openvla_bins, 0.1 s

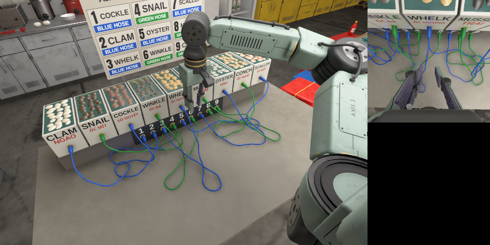R 36 -69 676, 2 69 72, 87 -36 32, 29. Base. Camera 608, -6 -74 -67

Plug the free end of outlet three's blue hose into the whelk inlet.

133 131 118 124 131 128 61 128 128 128
